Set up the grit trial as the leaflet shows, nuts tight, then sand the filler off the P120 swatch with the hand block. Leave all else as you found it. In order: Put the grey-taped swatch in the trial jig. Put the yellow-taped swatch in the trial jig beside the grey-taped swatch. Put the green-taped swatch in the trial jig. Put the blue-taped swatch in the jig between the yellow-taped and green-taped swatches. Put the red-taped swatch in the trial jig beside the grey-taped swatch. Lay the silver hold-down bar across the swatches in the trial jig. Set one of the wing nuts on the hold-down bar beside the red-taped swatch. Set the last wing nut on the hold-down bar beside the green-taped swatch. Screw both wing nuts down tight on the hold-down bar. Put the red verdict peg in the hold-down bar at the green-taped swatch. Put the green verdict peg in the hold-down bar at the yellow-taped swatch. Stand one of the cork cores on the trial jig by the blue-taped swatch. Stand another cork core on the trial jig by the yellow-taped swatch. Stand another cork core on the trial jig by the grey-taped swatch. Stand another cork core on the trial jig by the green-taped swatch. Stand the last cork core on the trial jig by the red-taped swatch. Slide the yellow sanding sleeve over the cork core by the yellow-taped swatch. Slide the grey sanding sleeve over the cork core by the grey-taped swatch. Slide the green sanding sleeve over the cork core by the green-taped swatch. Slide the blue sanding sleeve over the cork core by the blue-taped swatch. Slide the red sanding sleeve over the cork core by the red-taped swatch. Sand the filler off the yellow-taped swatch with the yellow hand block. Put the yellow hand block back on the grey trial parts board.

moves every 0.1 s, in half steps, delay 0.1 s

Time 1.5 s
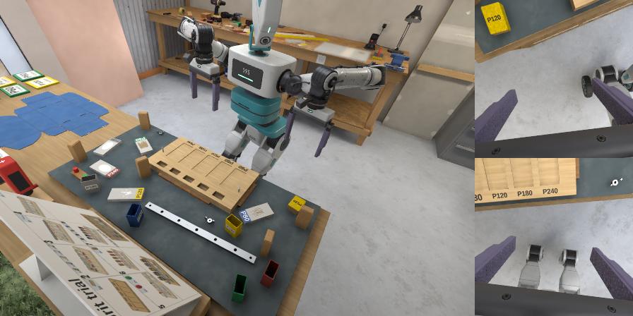C540 R473618475500600500429500570128e448562545 L572629425500600500429500570128e634571466

hold
R500494500 L500494500
R500482500e500482500 L500482500e500482500
R500466500e500464500 L500466500e500464500
R500454500e500456500 L500452500e500454500
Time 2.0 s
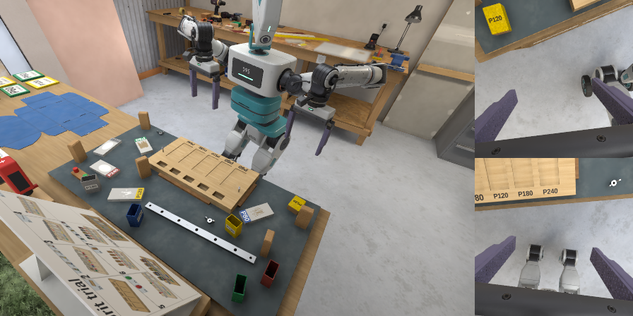C540 R473613475500600500429500570128e448558545 L572625425500600500429500570128e634567466

R500446500e502454500 L500446500e498454500
R500452500e502456500 L500452500e500456500
R500458500e500458500 L500460500e500458500
R500462500e500460500 L500462500e500458500
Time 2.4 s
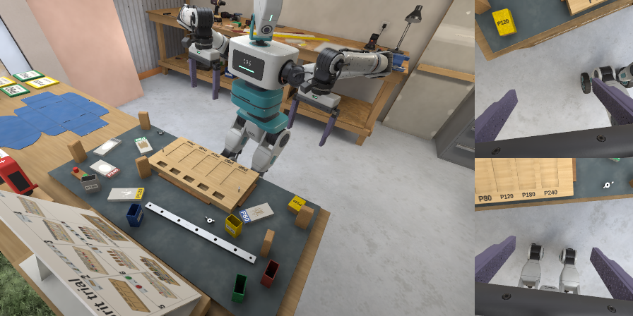C540 R473603475500600500429500570128e448549545 L572614425500600500429500570128e634558466

R500468500e498462500 L500468500e502462500
R500482500e496474500 L500482500e502474498
R500496500
hold
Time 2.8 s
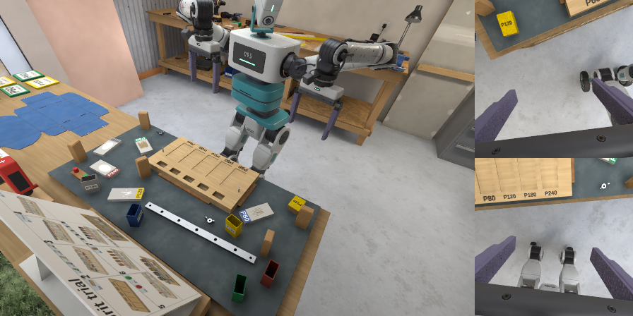C540 R473599475500600500429500570128e448543545 L572610425500600500429500570128e634552466

L500500500
hold
hold
B500500504
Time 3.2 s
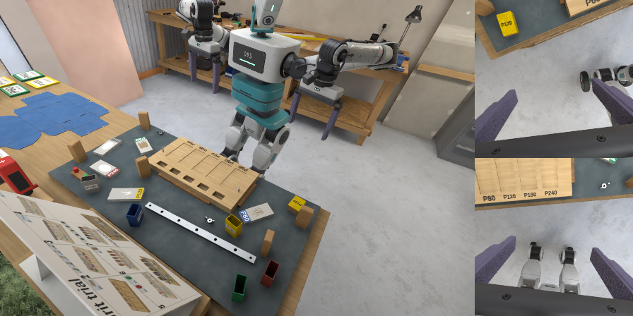C540 R473599475500600500429500570128e448543545 L572610425500600500429500570128e634552466

B500500513
B500500524
L502500500 B500500536
R502500498 B500500546
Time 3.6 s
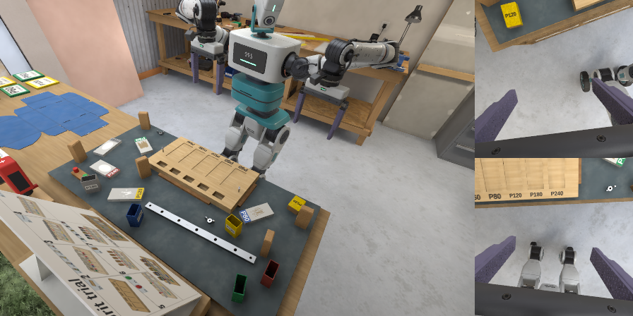C540 R479599471500600500424500565128e449543538 L581610427500600500424500565128e640552472

L502500500 B500500555
L502500500 B500500563
L502500500 B500500570
R502498500 B500500574
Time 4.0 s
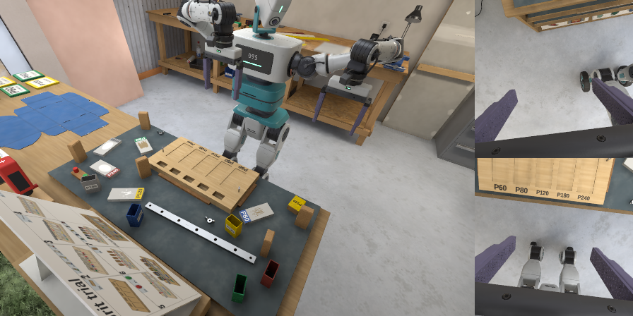C540 R497599460500600500413500550128e455543521 L605610436500600500413500550128e655552492

L502500502 B500500577
B501500578
B501500577
B500500574
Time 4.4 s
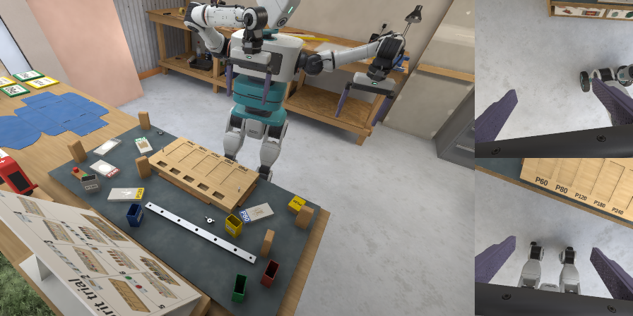C540 R522598452500600500404500528128e467543501 L633610454500600500404500528128e668553520

B500500570
L500498500 B500500565
B500500557
B500500548
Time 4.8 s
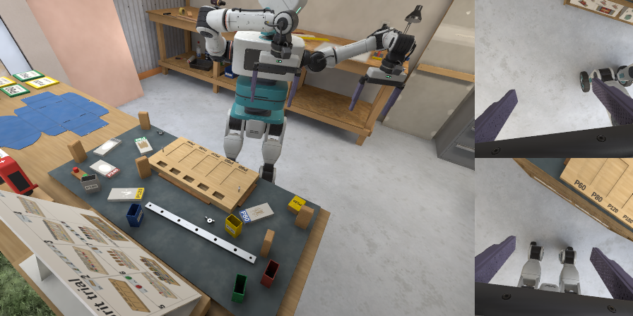C540 R544598449500600500400500509128e480543487 L652610474500600500400500509128e673552545

B500500538
R498500500 L498500500 B500500527
L498500498 B500500515
R496500500 B502500503
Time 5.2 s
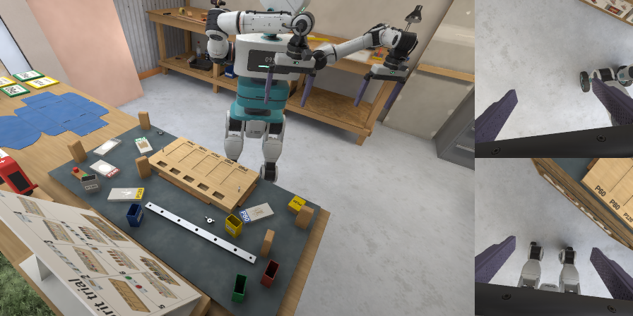C540 R553598450500600500400500500128e486543482 L659610483500600500400500500128e674552556

L498500498 B508500490
B518500475
B528499461
R497504494 L499502494 B538498449
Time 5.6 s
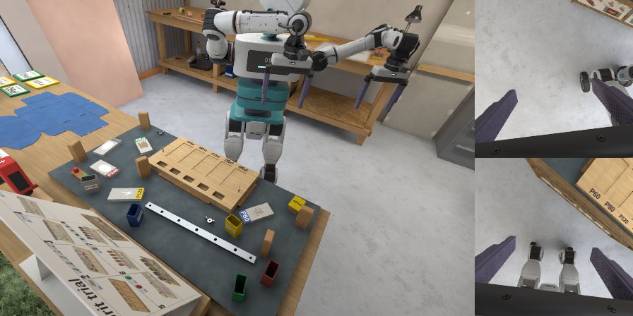C540 R545598443500600500400500507128e480543479 L653610469500600500400500507128e674552540

B545497440
B550497433
L498500498 B553497428
B553497427
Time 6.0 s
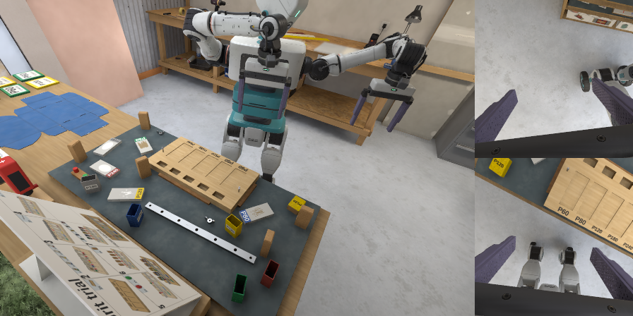C540 R520599423500600500404500526128e463543472 L630610427500600500404500526128e665552493

B552496429
B548496434
B543497441
B535499452
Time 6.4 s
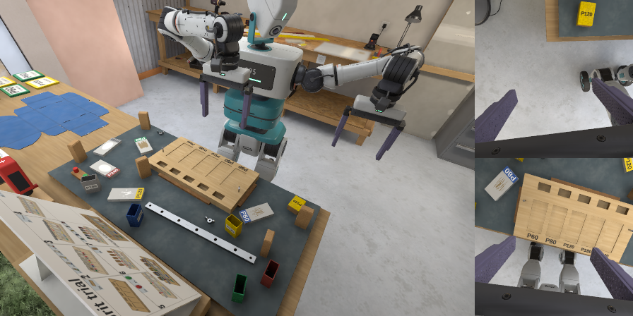C540 R490599410500600500411500545128e445543469 L599610391500600500411500545128e647552449

B526499464
R504498502 B516500478
L504498504 B506500491
R504498500
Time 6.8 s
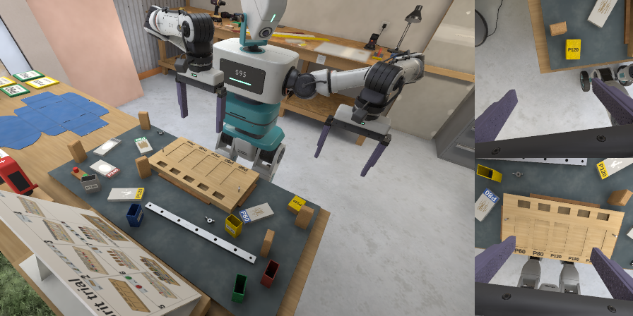C540 R479599406500600500415500552128e438543468 L586610380500600500414500552128e638552434

hold
hold
hold
R500500500
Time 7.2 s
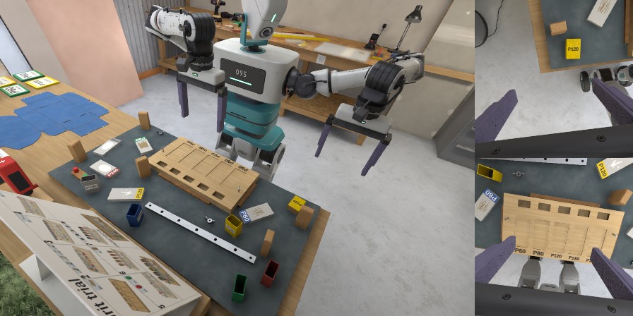C540 R480599406500600500414500552128e439543468 L587610380500600500414500552128e638552435

hold
hold
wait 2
L498502500500500502500
L495506495500502504500
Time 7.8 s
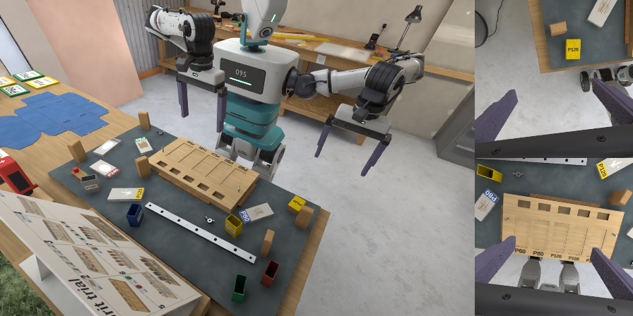C540 R480598406500600500414500552128e439543468 L587610380500600500414500552128e638552434

L487512492501502510500
L479520490500504514500
L470524484500506520500
L460528481499506524500e512550483
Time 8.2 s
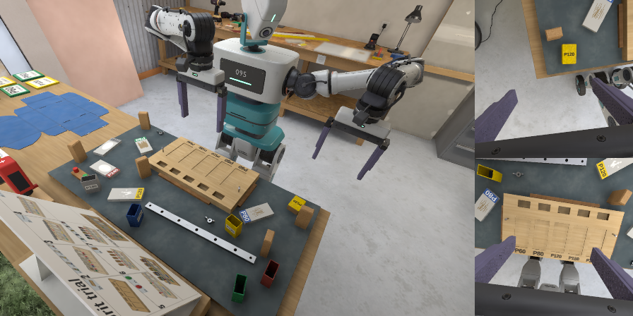C540 R480598406500600500414500552128e439543468 L584613378491600500416493554128e640558433

L450530478499508526500e509560475
L436532476499512530500e505564472
L422534477498514534500e500570468
L410532477498516534500e492574461
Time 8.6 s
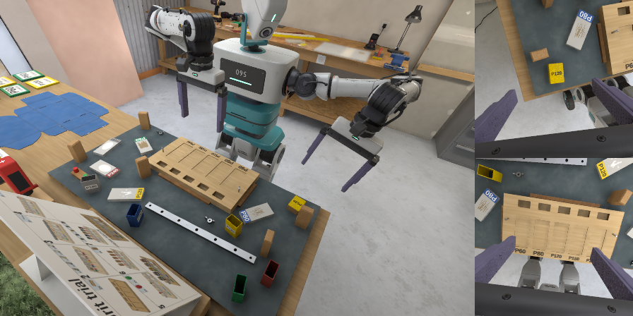C540 R480599406500600500414500552128e439543468 L571620374470595501424476560128e641572426

L398528480496518534500e481572454
L385524483498520534500e474574451
L376518490500522534500e460568443
L375516498501524528500e450554442
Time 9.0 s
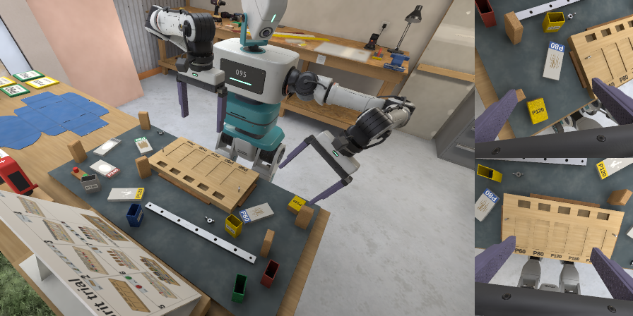C540 R480598406500600500414500552128e438543468 L548626370447585507442458570128e634588415

L382514506502526518500e437540436
L392510514503528510500e431526438
L405510517502528502500e426510441
L417510521500528496500e424494445
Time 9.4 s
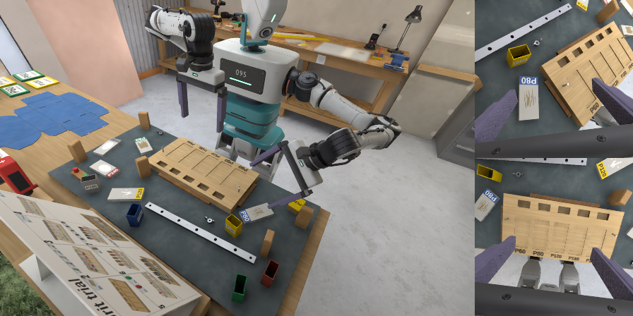C540 R480598406500600500414500552128e439543468 L523628372440578521463451579128e619595401

L425506519497528492500e425478451
L434502516493526487500e421466455
L444500514490524483500e420458460
Re498502500 L455498509488524480500e423448469
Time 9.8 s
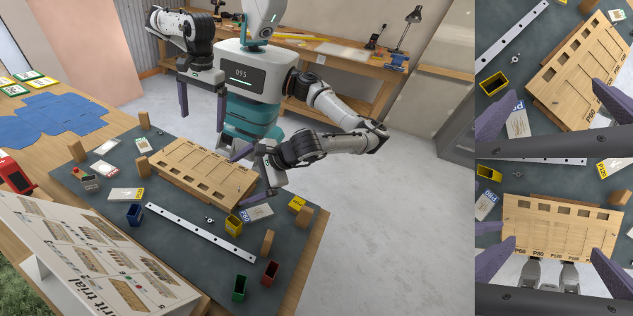C540 R480599406500600500414500552128e439543468 L508630376453583530476455586128e601588391

L464492502484522478500e424438477
L470488495480518478500e431432486
L479486491479516475500e432436492
L484484486478514477500e438436499
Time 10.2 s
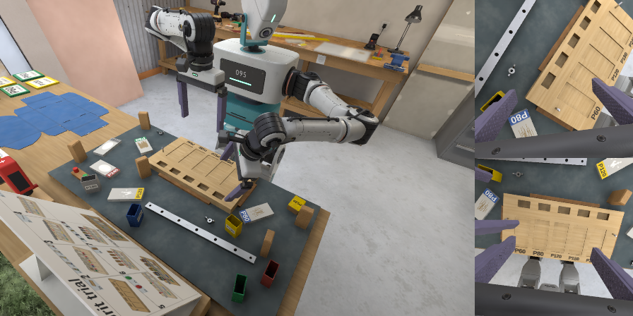C540 R480598406500600500414500552128e439543468 L500628376472593525484470594128e586575387

L488482482478512477500e443438505
L494478481478508479500e450440510
L496476481480506482500e458446513
L500476482482506484500e464452514
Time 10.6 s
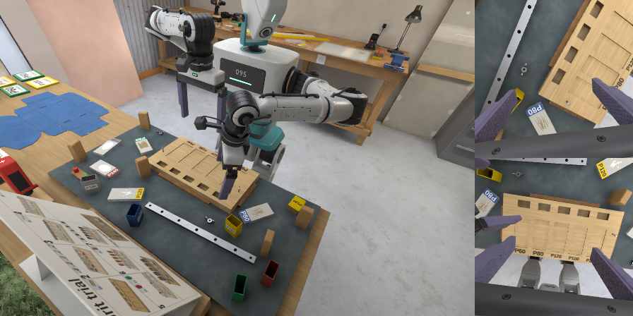C540 R479599406500600500414500552128e439543468 L498624372489599512489487599128e575562389

L500478484485504486500e470460515
L502482486487502490500e479470512
L501488490491502493500e487480509
L501494494e491488505
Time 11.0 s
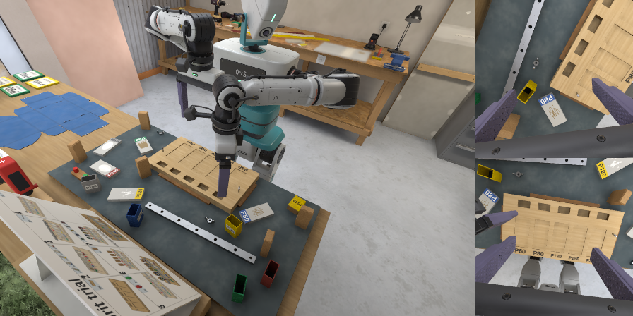C540 R480599406500600500414500552128e439543468 L498619369499600501491499600128e570555392

L500498498498500498500
hold
hold
R496502502500500500460
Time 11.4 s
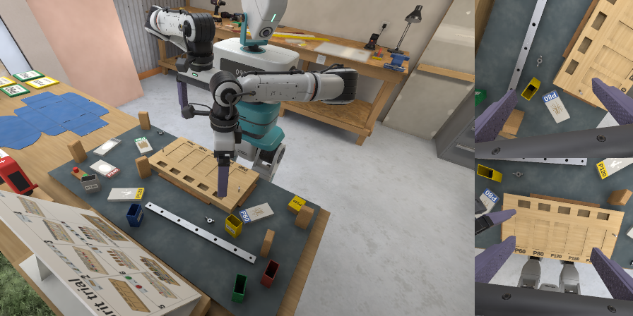C540 R480599406500600500414500552128e439543468 L498619368500600500491500600128e569554392

R475512509500500500460
R450522516500498500460
R420536527500496500500e433514537
R399546535500496500460e422518551
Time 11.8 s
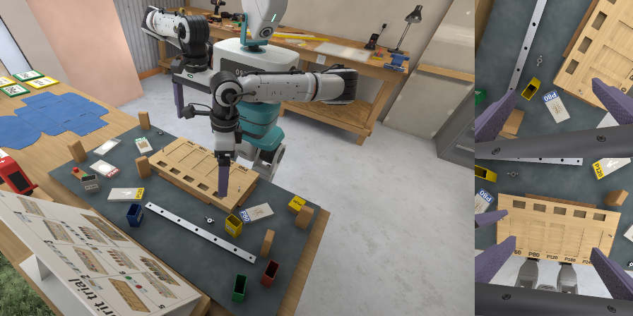C540 R472602409500600500414500551107e429545473 L498619368500600500491500600128e569554392

R389550539500494500476
R387550539502492500500
R387552539502492500500
R387552539502492500500e440532563
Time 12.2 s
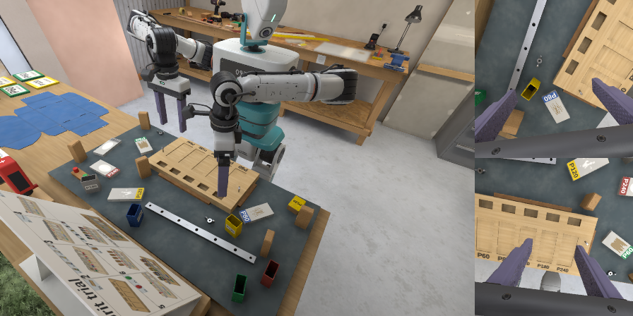C540 R448613417500600500411500547072e412553486 L498619368500600500491500600128e569554392

R387552539500492500500
R387550539500492502500
R386552541502492502500
R387552539502492502500
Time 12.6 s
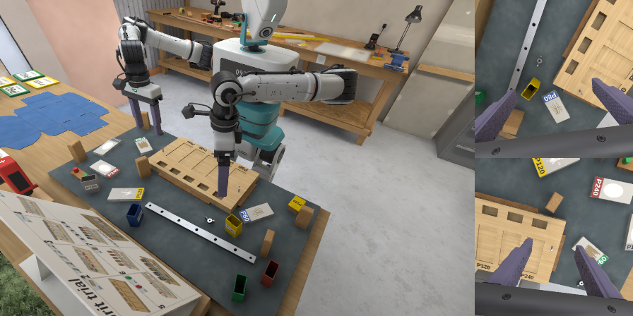C540 R423624426500600500409500541072e401561500 L498619368500600500491500600128e569554392

R387552539500492500500e474530553
R387550539500492500500
R387550539500494502500
R389554537500494502500
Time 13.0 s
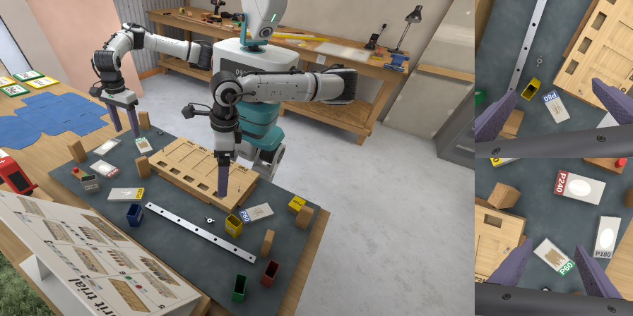C540 R398636435501600500406501535072e396569511 L498619368500600500491500600128e569554392

R391554536500494502500
R399554535500496502500e494522519
R429552524500498502500
R458544513500498502500
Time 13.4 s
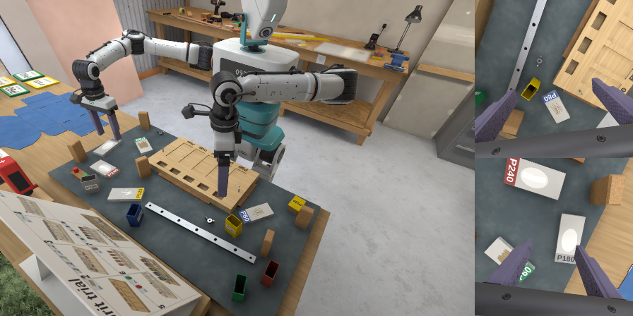C540 R376648442501600500405501532072e395574515 L498619368500600500491500600128e569554392

R483526504
R496508502
hold
hold
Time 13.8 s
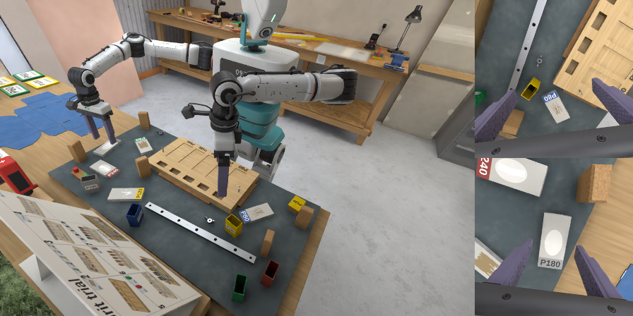C540 R373652444500600500405500531072e394576515 L498619368500600500491500600128e569554392

hold
hold
R500518498
R502536498
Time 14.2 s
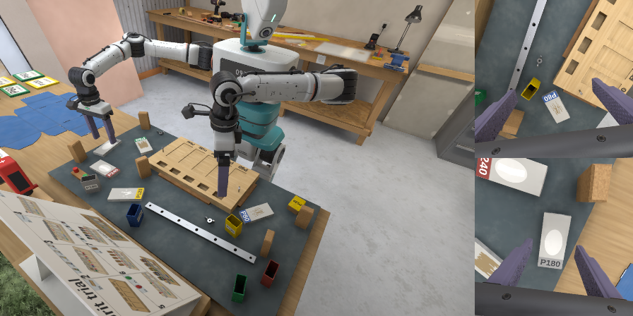C540 R373654443500600500405500531072e394576515 L498619368500600500491500600128e569554392

R502536498
R500526500
R500518500
R500514500500500500460
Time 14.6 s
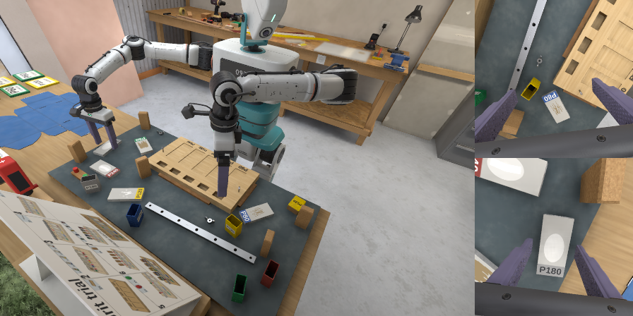C540 R373660443500600500405500531072e394579514 L498619368500600500491500600128e569554392

R500508500500500500460
R500504500500500500460
R500502500
R500500500500500500460
